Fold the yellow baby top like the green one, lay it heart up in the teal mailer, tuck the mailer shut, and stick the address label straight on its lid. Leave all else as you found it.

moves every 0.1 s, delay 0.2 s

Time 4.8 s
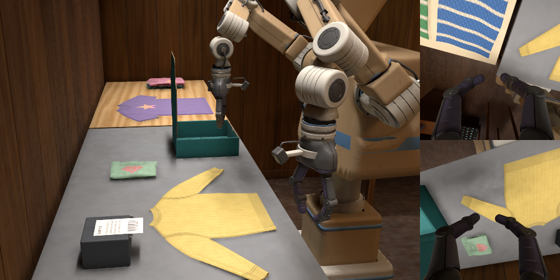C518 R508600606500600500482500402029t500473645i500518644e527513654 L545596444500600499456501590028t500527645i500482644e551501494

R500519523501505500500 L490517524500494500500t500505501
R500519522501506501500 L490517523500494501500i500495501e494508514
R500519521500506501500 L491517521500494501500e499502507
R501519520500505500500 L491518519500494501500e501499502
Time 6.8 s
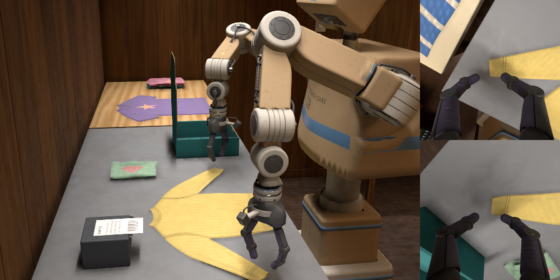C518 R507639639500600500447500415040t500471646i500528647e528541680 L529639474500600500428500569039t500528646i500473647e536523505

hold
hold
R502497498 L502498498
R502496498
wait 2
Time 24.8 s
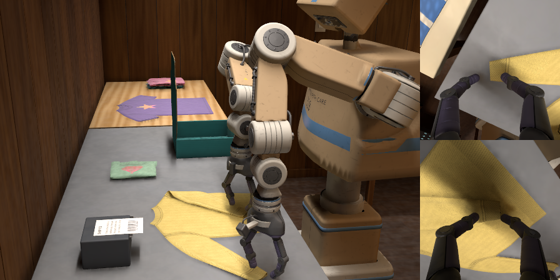C518 R521643551500600500572500431039t500472646i500528646e520548598 L529645475500600500428500569039t500528646i500473647e533528506

R496474513500506500500 L501485499
R495473515500507500500 L501484498
R493472519500509500500e495480519 L501482497e505486495
R492474522500510500500e497475520 L502482496
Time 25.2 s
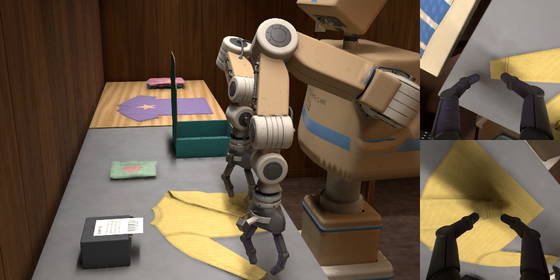C518 R520638553500600500569500428039t500472646i500528646e518544602 L529642474500600500428500569039t500528646i500473647e535526506

R491473526500511500500e497475525 L502480495
R491474529500512500500e498477528 L502480495
R490474533501513500500e499477531 L502479494
R489475536501514499500e500480533 L502479492
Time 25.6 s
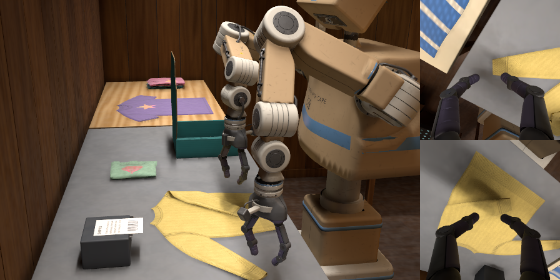C518 R516625562500600499557500418039t500472646i500528646e517534612 L529634472500600500428500569039t500528646i500473647e537519505

R489478536500513499500 L502480491
R489480538500513500500e503485536 L502480491
R489482539501512500500e507482534 L502481491
R490485538501512500500e507487533 L503483490
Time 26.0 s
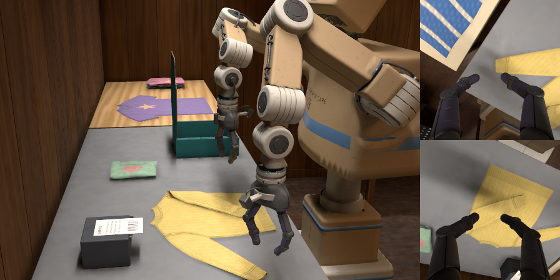C518 R511615577500600499539499408039t500472646i500528646e516525628 L530626468500600500428500569039t500528646i500473647e541513504

R490489536500511500500e505495531 L502485490
R490491534500510500500e505498529 L502486491
R492493531501508500500 L502488492500500499500
R494496526501506500500 L502490493
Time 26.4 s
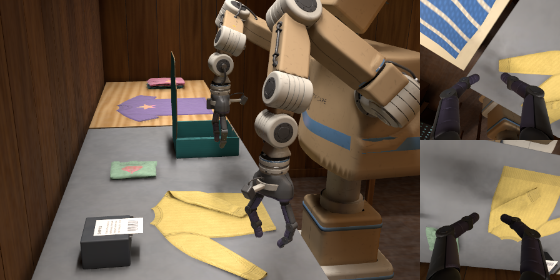C518 R507609593500600499522499403039t500472646i500527646e519520643 L530619464500600500428500569039t500528646i500473647e544509502

R497498515500504500500 L502493496500500500500
hold
R501498500 L501499500
hold
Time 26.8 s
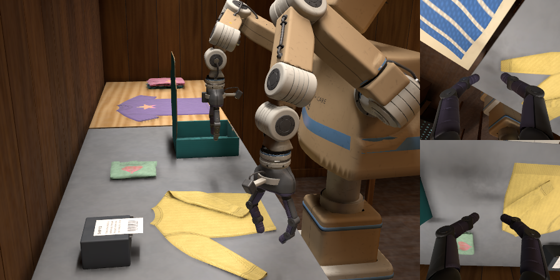C518 R504607604500600499513499401039t500472646i500527646e522520652 L531615461500600500428500569039t500528646i500473647e546506501

hold
hold
R501499500 L501499501
L501499502
hold
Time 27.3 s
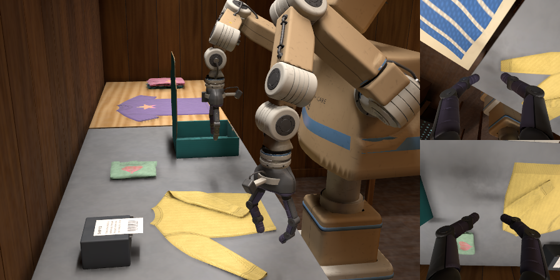C518 R503607604500600500513500401039t500472646i500527646e522520652 L531615461500600500428500569039t500528646i500473647e546506501

hold
hold
L500499499
L493500493498500503500
L480501482496499507500
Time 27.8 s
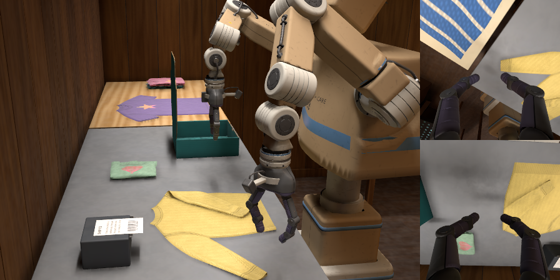C518 R503607604500600500513500401039t500472646i500527646e521520652 L531615462500600500428500569039t500528646i500473647e546507501

L465502469493499511500
R501499499 L452502456489499515500
L440500446486499520500e483524483
L432496439485500524500e482529479
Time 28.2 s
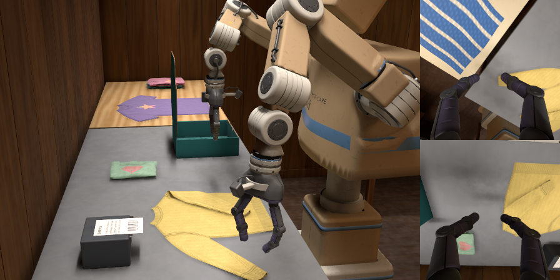C518 R503607604500600500513500401039t500472646i500527646e521520652 L519616452489599492427497569039t500528646i500473647e543509498

L428491437484502527500e483533475
L425485438483505530500e485536473
L425480444483507532500e487540472
L429477455485510532500e489545472
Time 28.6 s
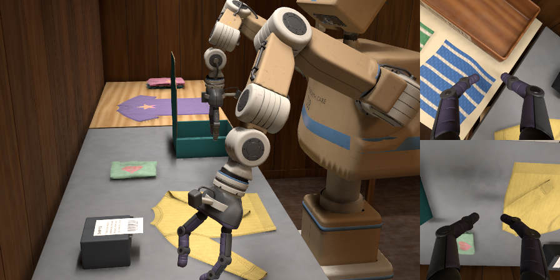C518 R503607604500600500513500401039t500472646i500527646e521520652 L492615429461589475430489570039t500528646i500473647e536520488

L437476469487514530500e494545473
L445477484489517528500e497546474
L457481499491519525500e500543476
L467486511494520522500e505541478
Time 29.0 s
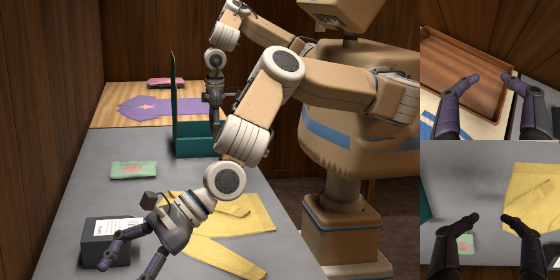C518 R503607603500600500513500401039t500472646i500527646e521520652 L457604408420553470453476585039t500528646i500473647e532537476

L477490518496520518500e505536480
L486494522498518515500e507530483
L493497521499515511500e506522486
L497498518500511507500e506516489
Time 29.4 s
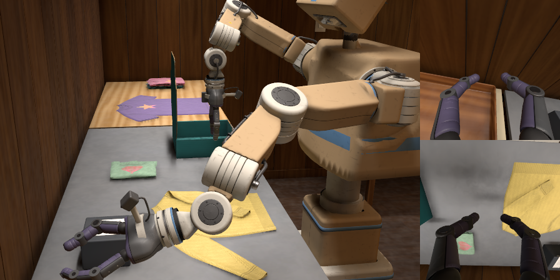C518 R503607603500600500513500401039t500472646i500527646e522520652 L443599414404526493486473595039t500528646i500473647e533553467

L500499512500507504500e504511493
hold
hold
hold
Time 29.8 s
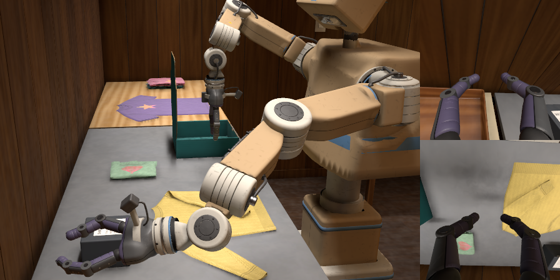C518 R503607603500600500513500401039t500472646i500527646e521520652 L441599420402517507502473596039t500528646i500473647e535560463

hold
hold
L502497502
hold
hold
L502497502
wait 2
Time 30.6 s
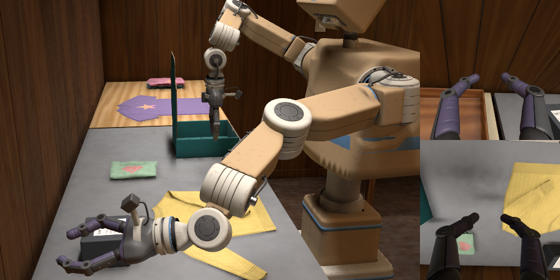C518 R503607603500600500513500401039t500472646i500527646e521520652 L441599420402517507502473596039t500528646i500473647e535560463

hold
L502497500499500500500
L503494497498500500500
L504492493496499499500
L504489490494499499500e501500498
L505485487492499499500e501499498
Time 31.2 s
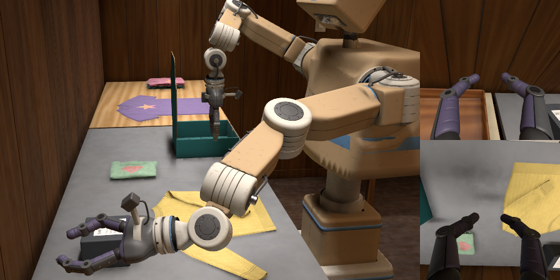C518 R503607603500600500513500401039t500472646i500527646e521520652 L441598419402517507502474597039t500528646i500473647e535560463

L505482485491499498500e501499498
L506479483490499498500e502499497
L506475482488499498500e501497497
L506470481486499498500e502496496
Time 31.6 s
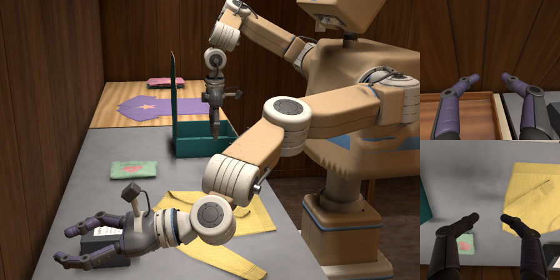C518 R503607603500600500513500401039t500472646i500527646e521520652 L443593413402520503500485599039t500528646i500473647e535558463

L506466482484499498500e502495497
L505463484483500497500e502495496
L504459487482500496500e502494497
L504457490481500496500e501492498
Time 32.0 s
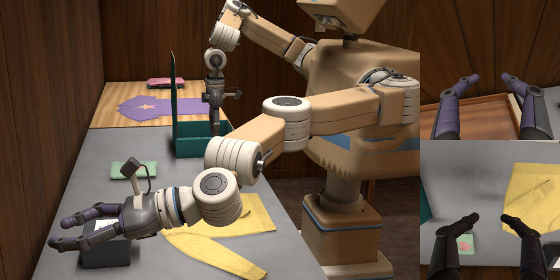C518 R503607603500600500513500401039t500472646i500527646e522520652 L444581404403524498499505600039t500528646i500473647e536556462

L503454494480501496500e500494498
L501453499479501495500e500493499
L499453505478502495500e500493499
L498453510478502494500e500492499
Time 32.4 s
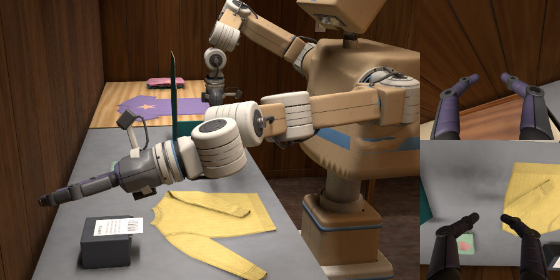C518 R503607603500600500513500401039t500472646i500527646e521520652 L445563398405529491501533594039t500528646i500473647e536553461

L496458515478502493500e501491501
L494461521477503492500e499491500
L493465526476503490500e501493501
L492472529476502489500e499493503
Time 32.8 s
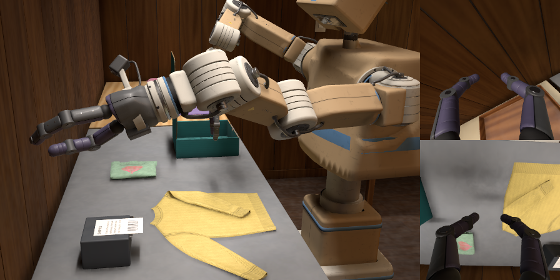C518 R503607603500600500513500401039t500472646i500527646e521520652 L444545401407534483508561579039t500528646i500473647e536550462

L492479531477502489500e499495504
L492486531477502488500e499494503
L492493531477502487500e499494503
L492500530478501487500e498495505
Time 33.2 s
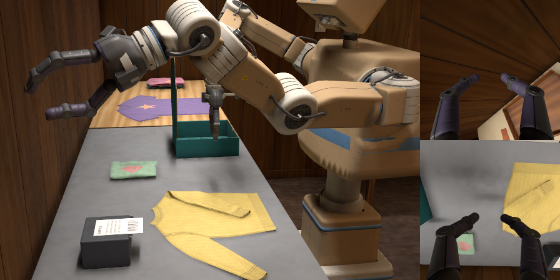C518 R503607603500600500513500401039t500472646i500527646e521520652 L440533413413541473522582552039t500528646i500473647e536547463

L493506527478500487500e499496503
L496512524478499486500e499498503
L498515519478498486500e498498504
L499519515479497486500e498498506
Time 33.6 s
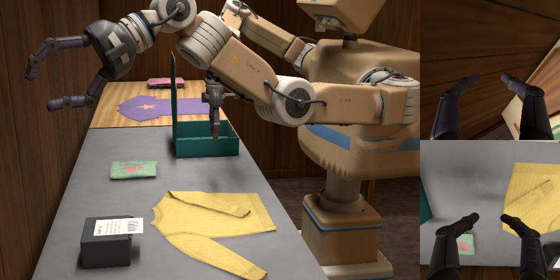C518 R503607604500600500513500401039t500472646i500527646e522520652 L436533425422546458540589522039t500528646i500473647e535546464

L501521511480497486500e498497506
L504522506480496487500e497499504
L506520502481496488500e498500504
L508520499482496489500e499500504
